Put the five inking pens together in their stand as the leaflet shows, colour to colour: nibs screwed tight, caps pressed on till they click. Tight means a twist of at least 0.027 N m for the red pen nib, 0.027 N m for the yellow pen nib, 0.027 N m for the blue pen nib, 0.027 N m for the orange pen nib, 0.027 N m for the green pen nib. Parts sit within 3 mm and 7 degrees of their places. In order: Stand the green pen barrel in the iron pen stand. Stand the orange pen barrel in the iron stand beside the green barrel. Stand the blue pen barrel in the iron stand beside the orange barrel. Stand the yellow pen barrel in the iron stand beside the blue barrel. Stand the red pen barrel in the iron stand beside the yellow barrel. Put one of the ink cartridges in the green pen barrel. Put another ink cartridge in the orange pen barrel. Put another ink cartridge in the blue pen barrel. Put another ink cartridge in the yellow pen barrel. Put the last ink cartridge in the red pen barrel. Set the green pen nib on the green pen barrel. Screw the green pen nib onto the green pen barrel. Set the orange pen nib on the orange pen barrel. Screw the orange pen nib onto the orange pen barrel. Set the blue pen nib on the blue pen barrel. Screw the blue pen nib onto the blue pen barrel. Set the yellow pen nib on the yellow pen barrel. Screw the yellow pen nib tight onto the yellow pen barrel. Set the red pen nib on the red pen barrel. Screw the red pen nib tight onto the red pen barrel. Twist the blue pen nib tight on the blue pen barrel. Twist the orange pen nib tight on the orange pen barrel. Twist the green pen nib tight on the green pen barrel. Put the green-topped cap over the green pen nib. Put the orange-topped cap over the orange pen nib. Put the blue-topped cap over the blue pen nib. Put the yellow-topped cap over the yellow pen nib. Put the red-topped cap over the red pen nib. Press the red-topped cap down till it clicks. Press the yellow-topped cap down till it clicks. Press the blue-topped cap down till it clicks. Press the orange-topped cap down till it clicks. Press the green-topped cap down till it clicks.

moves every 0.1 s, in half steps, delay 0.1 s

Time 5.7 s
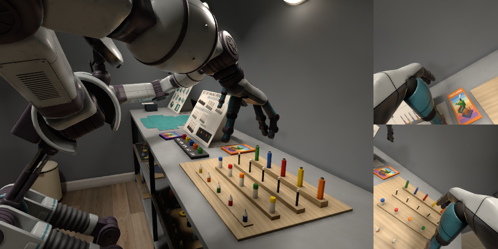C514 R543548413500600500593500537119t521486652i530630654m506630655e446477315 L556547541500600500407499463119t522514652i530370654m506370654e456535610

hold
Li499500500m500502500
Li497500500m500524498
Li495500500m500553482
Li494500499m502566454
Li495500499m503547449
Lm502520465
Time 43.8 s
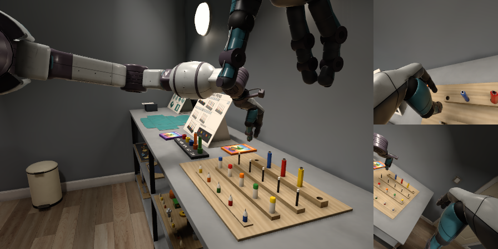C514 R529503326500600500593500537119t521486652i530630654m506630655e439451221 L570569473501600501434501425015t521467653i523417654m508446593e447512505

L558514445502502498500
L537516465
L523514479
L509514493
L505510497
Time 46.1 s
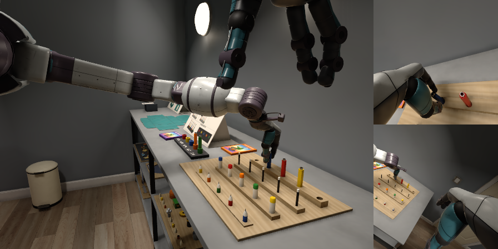C514 R528503326500600500593500537119t521486652i530630654m506630655e439451221 L578587464501600501434501425015t521467653i523417654m508446593e455520492

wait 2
Lt500497500i500502500
Lt500495500i500503500
Li500503500
Lt500496500i500504500
Lt500496500
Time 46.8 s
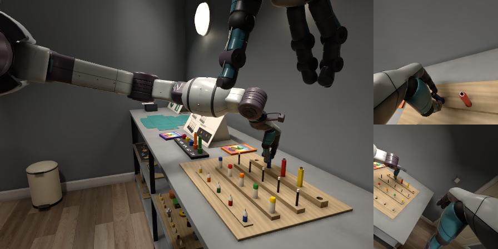C514 R529503326500600500593500537119t521486652i530630654m506630655e439451221 L578587464501600501434501425008t521462653i523420655m508446593e455520492

Lt500496500i500504500
Lt500496500i501504500
Lt500496500i501504500
Lt500496500i501504500
Lt500499500i500501500
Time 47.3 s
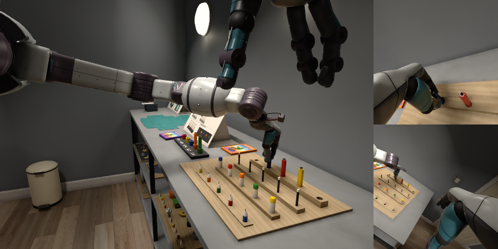C514 R528503326500600500593500537119t521486652i530630654m506630655e439451221 L578587464501600501434501425001t521457654i524425655m508446593e455520492

L500500500t501494498i501506498m500500498
Lt501488496i501511496m500501496
L500492500t501487496i501512496
L500476500t502486496i502513496m500500496
L495460505t502487496m500500496
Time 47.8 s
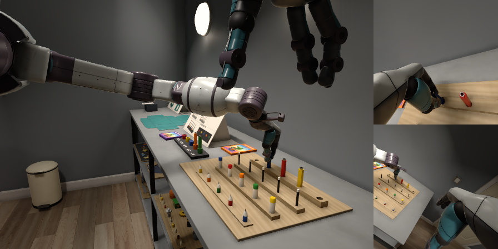C514 R529503327500600500593500537119t521486652i530630654m506630655e439451221 L578585464501600501434501425000t521456653i524427654m508446589e455520493

L488450513m500500496
L471446532m500500496
L450448554e455472565
L433456574m500500496e439474580
L426460581e428478583
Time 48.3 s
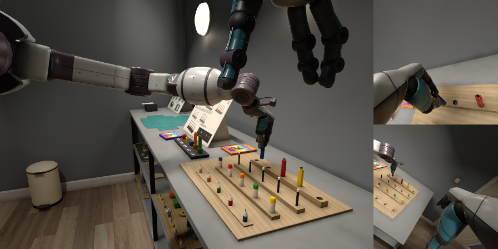C514 R529503326500600500593500537119t521486652i530630654m506630655e439451221 L570573474501600502434502425000t521456653i524427655m509446583e446514505

L424468581m500499497e425486579
L426466581e421482574
L426468583e420482570
L424468583m500499499e416482565
L422472582e415482561
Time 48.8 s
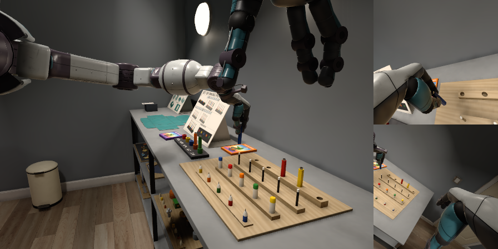C514 R529503326499600500593500537119t521486652i530630654m506630655e439451221 L551565494501600501434502425000t521456653i524427655m509445580e427510523

L424472583e412482557
L424474585e410482552
L424476583e411484546
L424480583e410484542
L424484583e410484538
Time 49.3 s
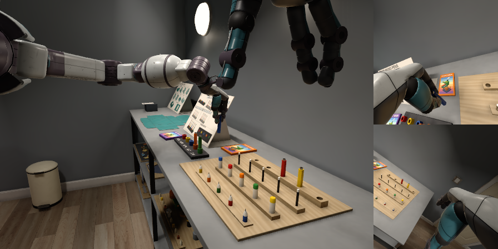C514 R529503326500600500593500537119t521486652i530630654m506630655e439451221 L532558515501600501434502425000t521456653i524427655m509444579e404506536

L422488584500502502500e404484535
L422494584e407488530
L424504583e410490524
L429518579e415496519
L438534568e423500514
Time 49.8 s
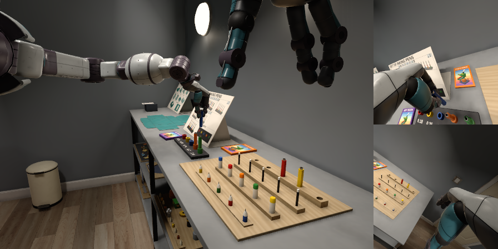C514 R528503327500600500593500537119t521486652i530630654m506630655e439451221 L513558536501600501433501426000t521456653i524427655m509444579e381503543

L450552554e440506508
L467564538e463512503
L481566524e478516501
L491560509e492516499
L495542503
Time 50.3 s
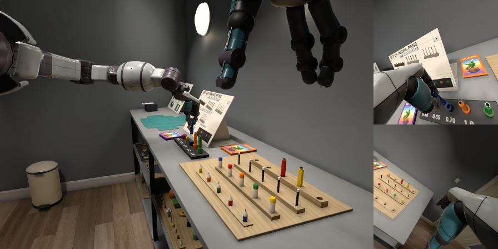C514 R528503327499600500593500537119t521486652i530630654m506630655e439451221 L505573545500600501433501426000t521456653i524427655m509444579e372506544

L500524502
L500514500
L500508498
hold
hold
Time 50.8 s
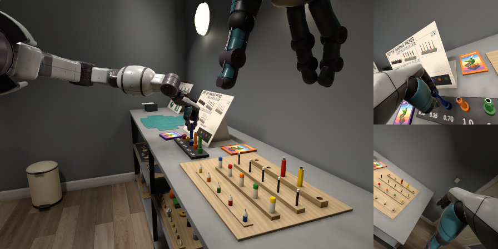C514 R529503326500600500593500537119t521486652i530630654m506630655e439451221 L505577545500600501433501426000t521456653i524427655m509444579e372507544

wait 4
Lt503487496
hold
hold
L498500500500498498500
L498502498501492496500
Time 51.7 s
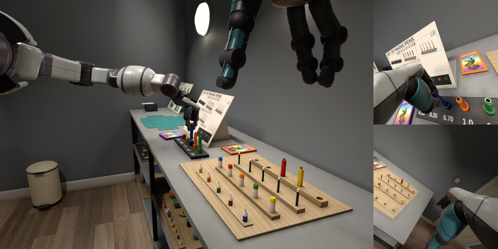C514 R529503326500600500593500537119t521486652i530630654m506630655e439451221 L505577545500600501433501426000t522456653i524427654m509444579e372507544

L497506495503488494500
L497508495503488492500
L498510498503490494500
L498512500
L500514498
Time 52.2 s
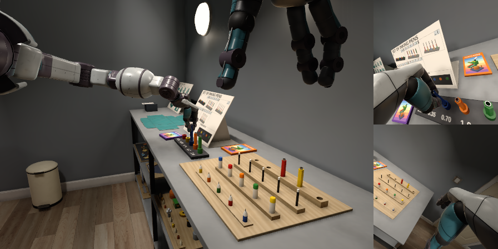C514 R528503326500600500593500537119t521486652i530630654m506630655e439451221 L504578544505600503440505420000t522456653i524427655m509444579e372509544

L500514500
L500512500
L500512500
L500512500
L500512500
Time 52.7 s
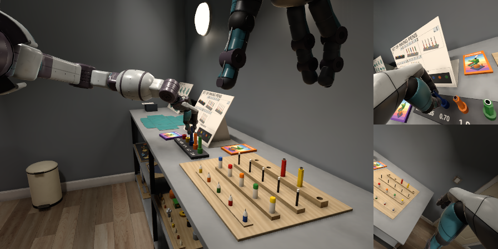C514 R529503326500600500593500537119t521486652i530630654m506630655e439451221 L504582544505600503440505420000t522456653i524427654m509444579e372510543

L500512500
L500512500
L500510500
L500508500
L500508500
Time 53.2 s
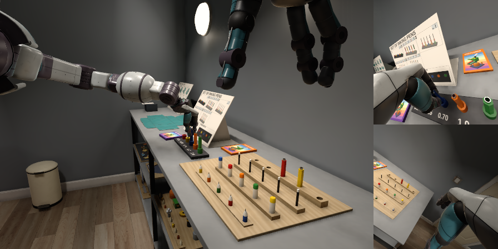C514 R529503327500600500593500537119t521486652i530630654m506630655e439451221 L504584544505600503440505420000t522456653i524427654m509444579e372511543

L500508500
L500506500
hold
L500504500
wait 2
L500500500
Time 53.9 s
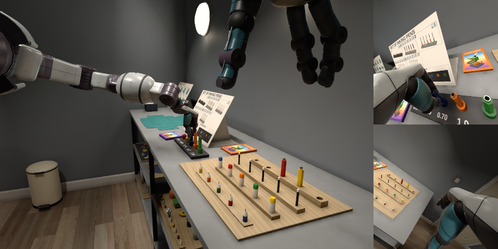C514 R528503326500600500593500537119t521486652i530630654m506630655e439451221 L504585544505600503440505420000t522456653i524427654m509444579e372511543

hold
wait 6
Lt502490497i501509497
Lt500497499i500503499
Lt500501500i500499500
hold
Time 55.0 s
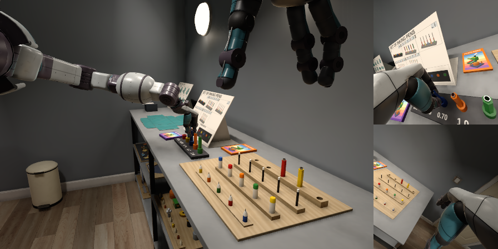C514 R528503326500600500593500537119t521486652i530630654m506630655e439451221 L504585544505600503440505420002t522457653i524425655m509444579e372511543

Lt500501500i500499500
hold
Lt501503500i500497500
Lt500509500i499493500m500501503
Lt500509500i499492500m500502505
Li499495500m500503507
Lt500502500m500500508
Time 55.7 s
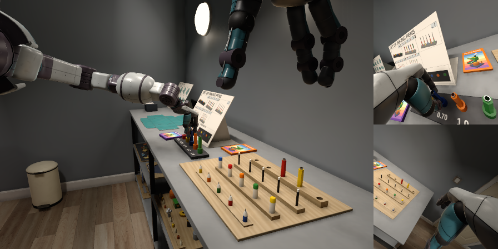C514 R529503326500600500593500537119t521486652i530630654m506630655e439451221 L504585544505600503440505420014t522466653i523417655m509446583e372511543

hold
Lm500498504
Lm500500503
Lm500500503
hold
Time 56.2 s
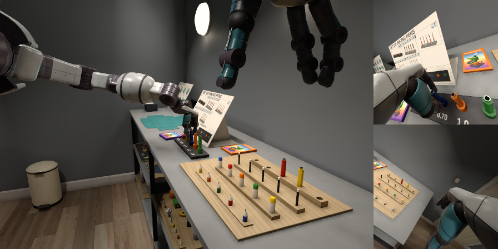C514 R529503326500600500593500537119t521486652i530630654m506630655e439451221 L504585544505600503440505420015t521467653i523416655m509446591e372511543

hold
hold
L500486500
L500470500
L500450500
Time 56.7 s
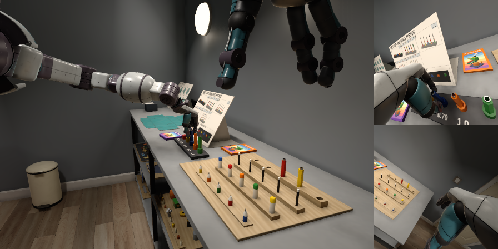C514 R529503327500600500593500537119t521486652i530630654m506630655e439451221 L504582544505600503440506420015t521467653i523416655m509446593e372511543

L501444496
L510446483
L525458465
L547472440e555500493
L563482420500502502500e579504486
